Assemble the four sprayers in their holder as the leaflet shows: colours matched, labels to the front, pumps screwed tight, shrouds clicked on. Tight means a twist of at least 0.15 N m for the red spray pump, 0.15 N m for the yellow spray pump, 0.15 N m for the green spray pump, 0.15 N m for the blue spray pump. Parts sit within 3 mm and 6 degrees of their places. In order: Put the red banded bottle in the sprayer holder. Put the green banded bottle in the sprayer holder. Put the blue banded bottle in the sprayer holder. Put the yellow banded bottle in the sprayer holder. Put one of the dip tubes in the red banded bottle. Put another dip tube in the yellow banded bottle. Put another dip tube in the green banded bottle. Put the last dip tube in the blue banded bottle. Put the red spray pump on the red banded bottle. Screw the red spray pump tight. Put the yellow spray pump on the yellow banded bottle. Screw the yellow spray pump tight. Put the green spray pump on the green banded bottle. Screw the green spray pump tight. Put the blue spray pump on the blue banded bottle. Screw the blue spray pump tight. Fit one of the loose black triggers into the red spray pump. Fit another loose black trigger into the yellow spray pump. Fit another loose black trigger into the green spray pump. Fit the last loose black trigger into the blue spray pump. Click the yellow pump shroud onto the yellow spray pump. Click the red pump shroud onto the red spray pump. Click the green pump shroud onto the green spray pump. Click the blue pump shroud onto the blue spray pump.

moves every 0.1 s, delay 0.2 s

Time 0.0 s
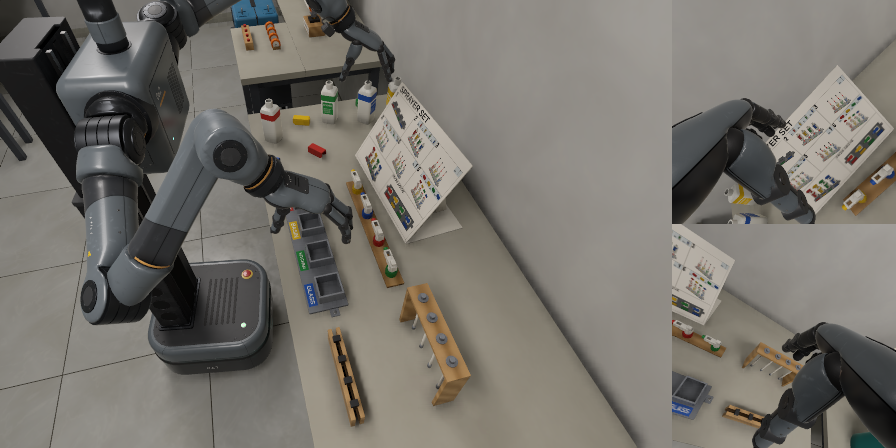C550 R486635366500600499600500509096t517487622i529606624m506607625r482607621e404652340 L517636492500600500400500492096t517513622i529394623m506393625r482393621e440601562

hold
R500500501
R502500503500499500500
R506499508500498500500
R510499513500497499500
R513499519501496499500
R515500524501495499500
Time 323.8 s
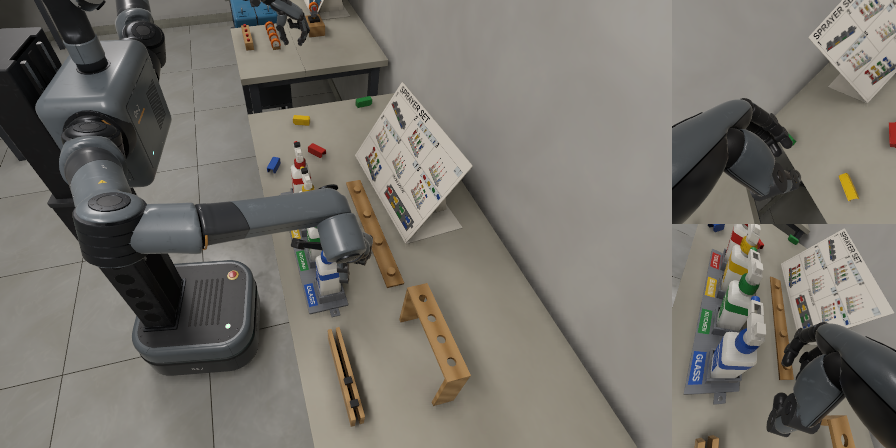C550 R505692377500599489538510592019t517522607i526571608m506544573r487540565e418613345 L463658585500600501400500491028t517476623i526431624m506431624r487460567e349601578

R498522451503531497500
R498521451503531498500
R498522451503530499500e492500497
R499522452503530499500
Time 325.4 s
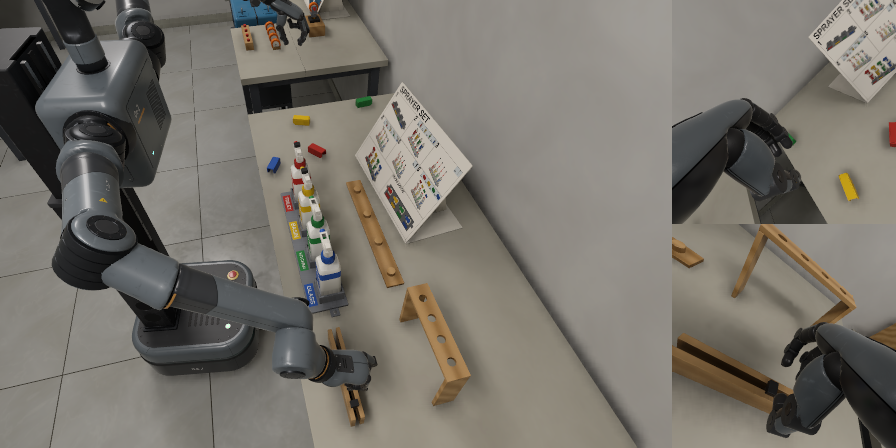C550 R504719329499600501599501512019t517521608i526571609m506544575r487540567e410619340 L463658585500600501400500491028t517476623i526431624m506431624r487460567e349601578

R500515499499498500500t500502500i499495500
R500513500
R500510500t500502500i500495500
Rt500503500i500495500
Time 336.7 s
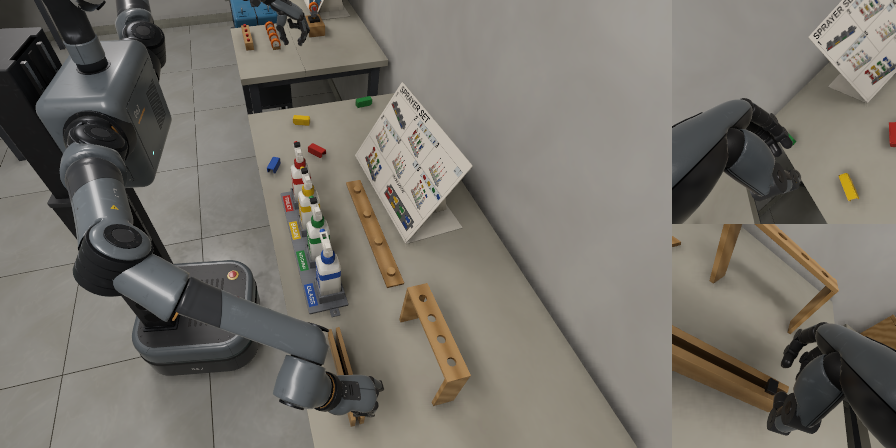C550 R507720317499600500599501512016t517523608i526569609m506544575r487541566e414625341 L463658585500600501400500491028t517476623i526431624m506431624r487460567e349601578

R501513500i500495500e506509502
R500510500t500502500i500495500
R499504499t500503500i500495500
Rt500504500i500495500
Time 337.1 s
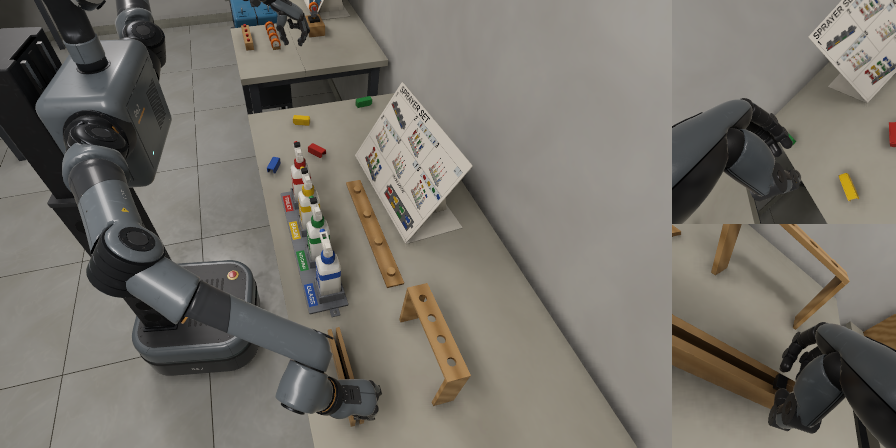C550 R507726317499600500599501512011t517526608i525563609m506544575r487541566e417629342 L463658585499600501400500491028t517476623i526431624m506431624r487460567e349601578

R500500501t500504500i500498500
Ri500501500
Rt500500499i500498499
Rt501502498i500495498m500500498r500500498
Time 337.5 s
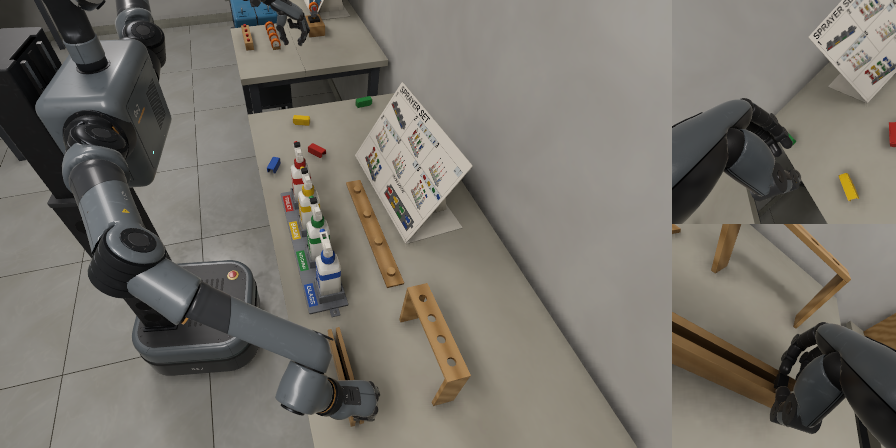C550 R507726317499600500599501512006t517529608i525560609m506544575r487541566e417630342 L463658585500600501400500491028t517476623i526431624m506431624r487460567e349601578

Rt501504498i500492497m500500497r500500497
Ri500494497
Rt501506498i500493497m500500497r500500497
Rm500500497r500500497
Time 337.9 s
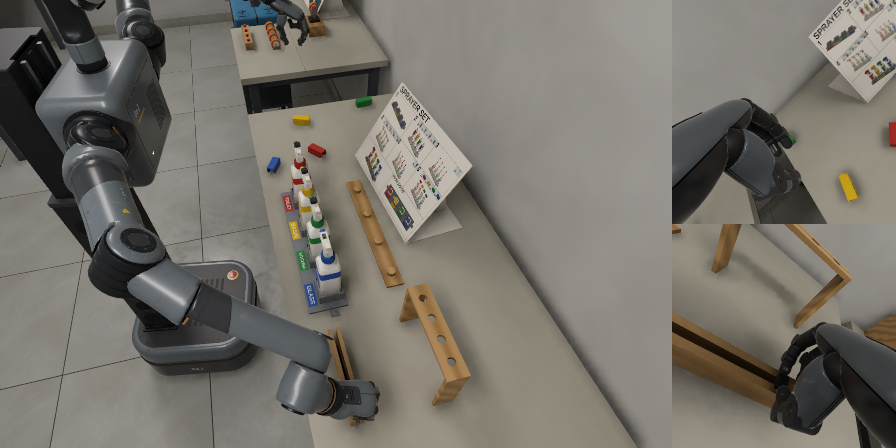C550 R507727317499600500599501512005t517530607i525559609m506544573r487541564e417630342 L463658585500600501400500491028t517476623i526431624m506431624r487460567e349601578

Rm500500497
Rm500500497r500500497
R499499499
R499494499m500500497r500501497
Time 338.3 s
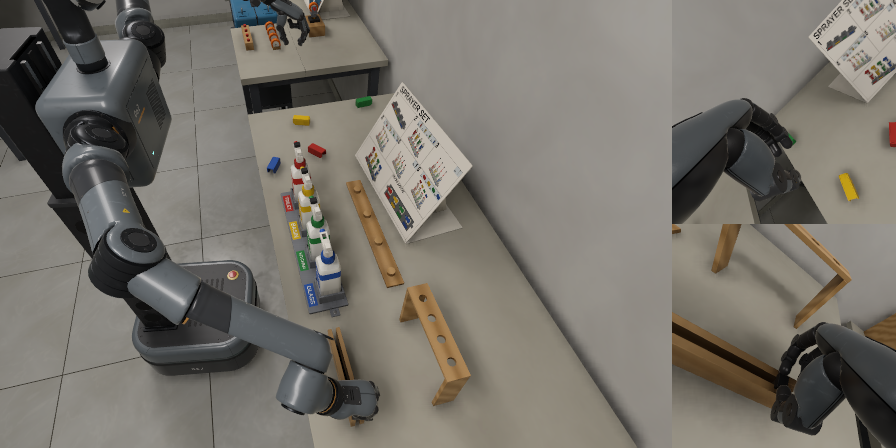C550 R507726317499600500599501512005t517530607i525559609m506544569r487541561e417630342 L463658585500600501400500491028t517476623i526431624m506431624r487460567e349601578

R500486500
R500474500m500500497r500501498
R500464500
R500456502
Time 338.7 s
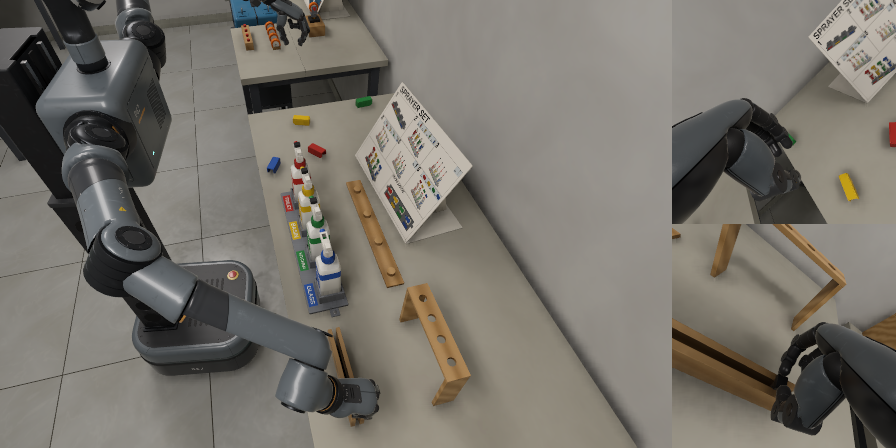C550 R507722317499600500599501512004t517530607i525558609m506544566r487542558e416628342 L463658585499600501400500491028t517476623i526431624m506431624r487460567e349601578

R499450505500500501500m500501499r500501499
R498449513500500502500
R497452521499501503500
R497458529499501504500
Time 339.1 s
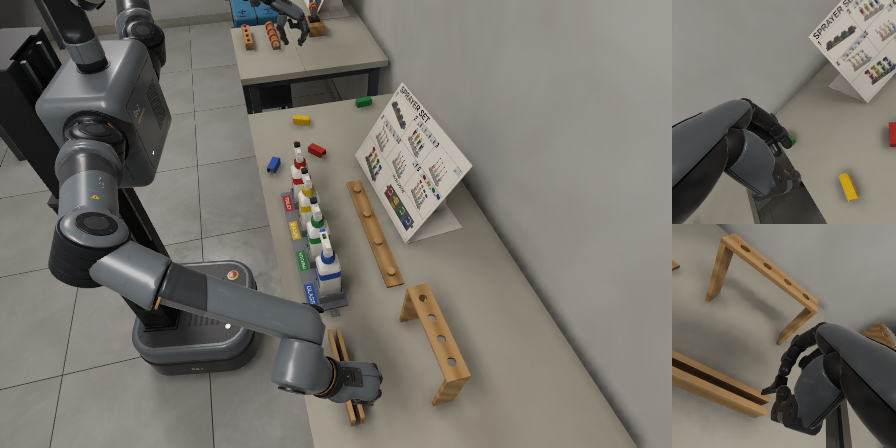C550 R507702318499600500599501512005t517530607i525558609m506544564r486542557e409617339 L463658585500600501400500492028t517476623i526431624m506431624r487460567e349601578

R496464537499501505500
R495471543499501505500
R494476546499501506500
R494481549499501506500
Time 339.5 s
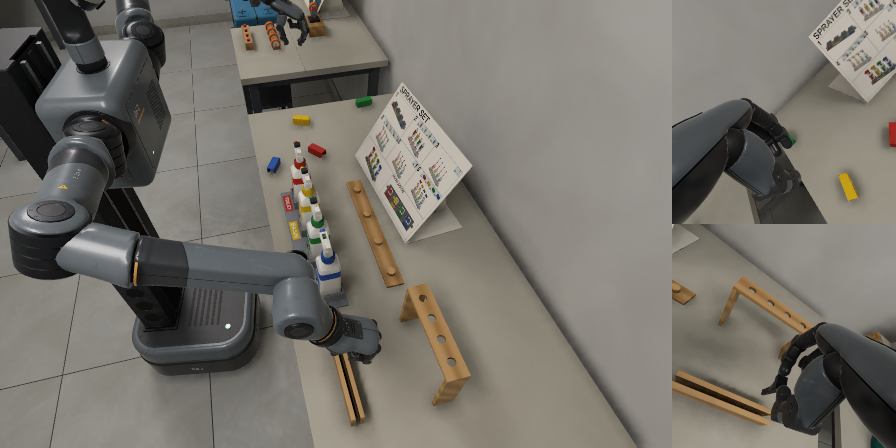C550 R505685333493600498599508510005t517530607i525558609m506545564r486543556e400610338 L463658585500600501400500491028t517476623i526431624m506431624r487460567e349601578

R494486550499501507500
R494489552499501507500
R494492552499501507500e512494506
R494493552498501507500
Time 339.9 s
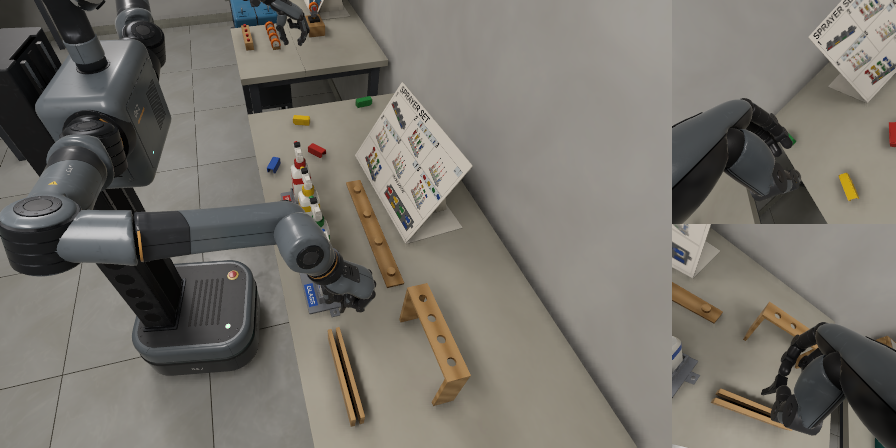C550 R502677355483598496598517508005t517530607i525558609m506545564r486543556e399608338 L463658585500600501400500491028t517476623i526431624m506431624r487460567e349601578

R494492552498501507500
R493493552499501507500
R493494552499501506500
R494496551498501506500
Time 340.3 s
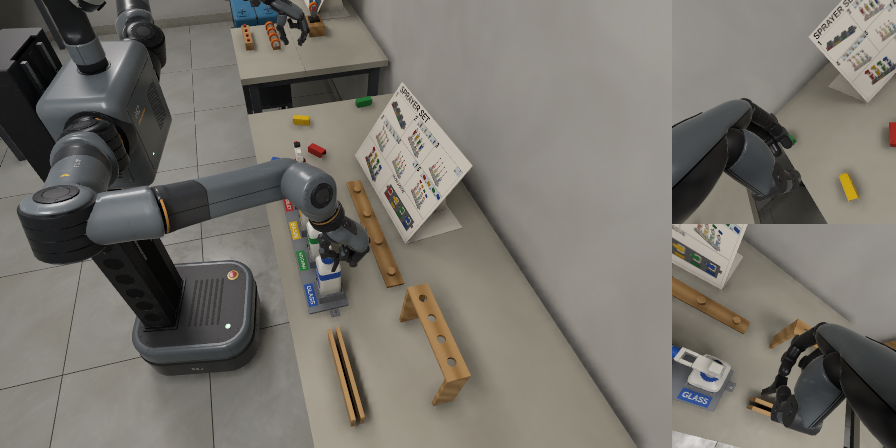C550 R498673378473596494596527506005t517530607i525558609m506545564r486543556e405606341 L463658585500600501400500491028t517476623i526431624m506431624r487460567e349602578

R494500548498501506500e527493517
R496508533499501504500
R498515516500500502500
R499512505
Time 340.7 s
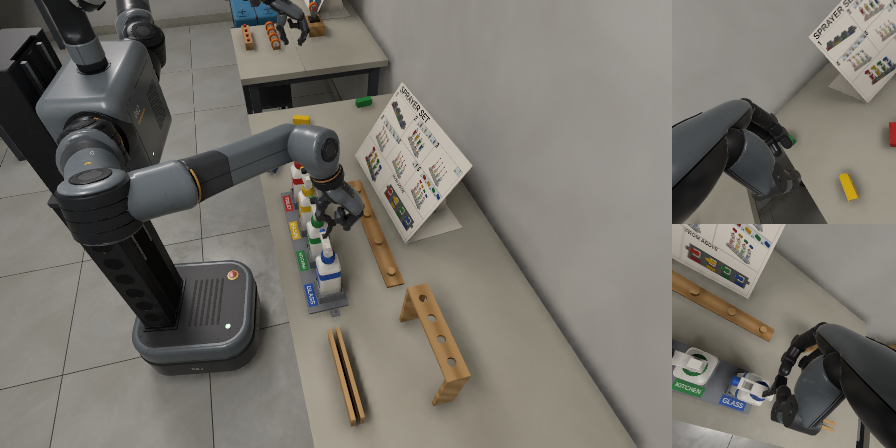C550 R495673399465593492593536503005t517530607i525558609m506545564r486543556e416603347 L463658585500600501400500491028t517476623i526431624m506431624r487460567e349602578

R499504500
hold
hold
R501500500504501502500
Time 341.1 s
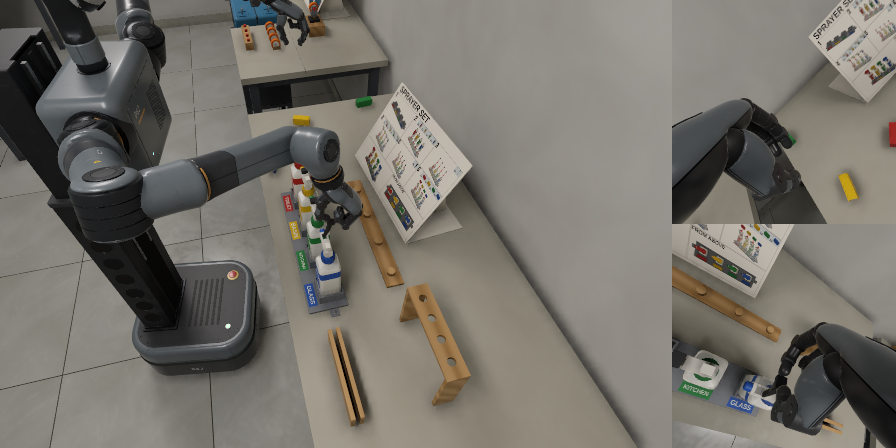C550 R495677401464593492593537503005t517530607i525558609m506545564r486543556e419604349 L463658585500600501400500491028t517476623i526431624m506431624r487460567e349602578

R501500498508502504500
R501500497509502504500
R501500497508502504500
R501502499505501503500
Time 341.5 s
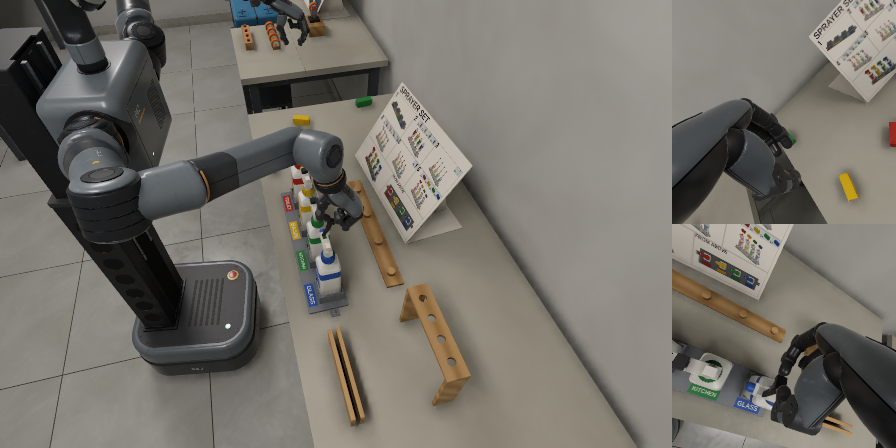C550 R495676401460592500592540505005t517530607i525558609m506545564r486543556e419604349 L463658585500600501400500491028t517476623i526431624m506431624r487460567e349602578

R500504501
R501503501
R502501500
R503501500
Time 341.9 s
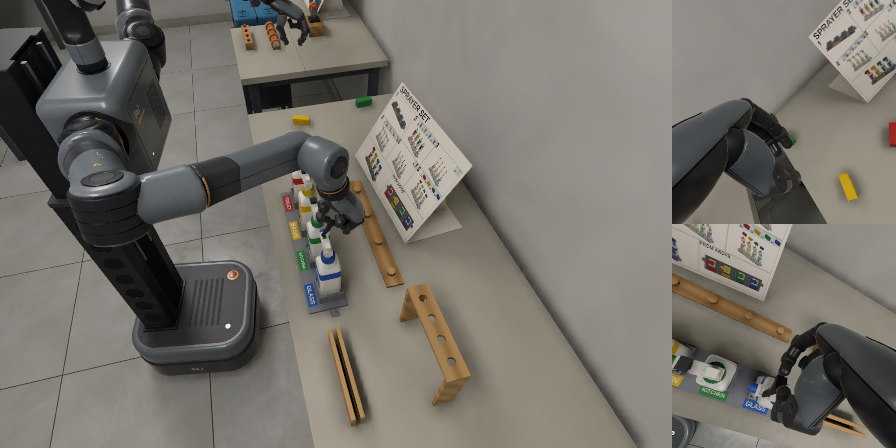C550 R495678401457590506590543506005t517530607i525558609m506545564r486543556e419605348 L463658585500600501400500492028t517476623i526431624m506431624r487460567e349602578

R503502501500500499500
R500500500501500495500
R496499499502500490500
R491501497504500485500
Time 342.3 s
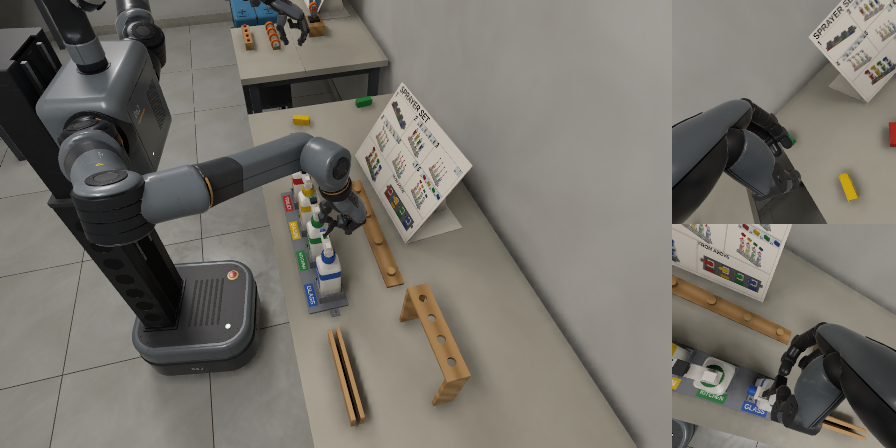C550 R496678402458591506591541506005t517530607i525558609m506545564r486543556e420605349 L463658585500600501400500491028t517476623i526431624m506431624r487460567e349602578

R488504496504500483500
R488507496505500483500
R490509498505500483500
R493511500503500487500
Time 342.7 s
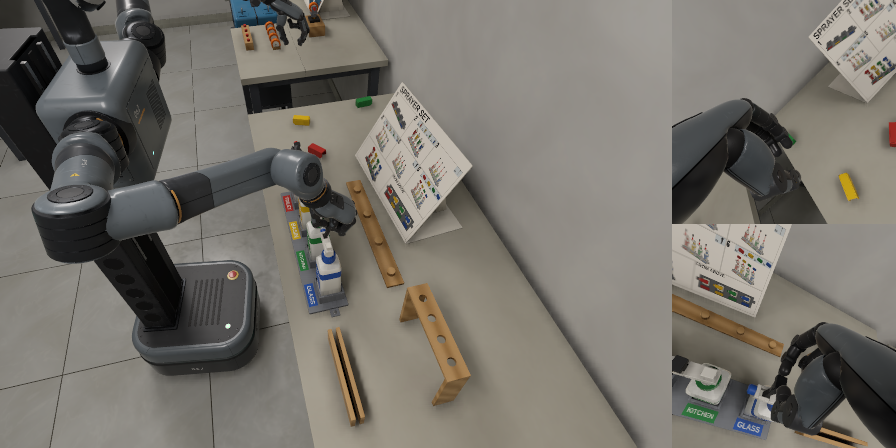C550 R493679400480597511598519508005t517530607i525558609m506545564r486543556e409607342 L463658585500600501400500491028t517476623i526431624m506431624r487460567e349602578

R495512502502500493500
R497513502502500497500
R499512501
R500509500
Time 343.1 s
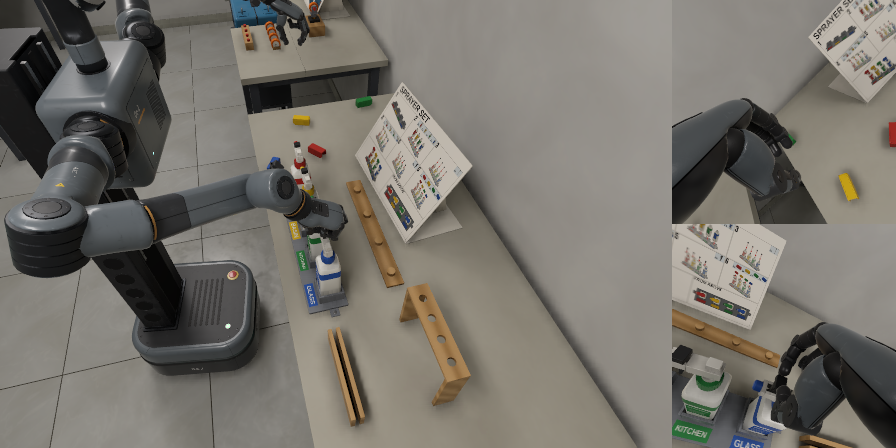C550 R491684401496599515600503508005t517530607i525558609m506545564r486543556e400609338 L463658585500600501400500492028t517476623i526431624m506431624r487460567e349602578

R500506500
Rt501505499i500493496
hold
hold
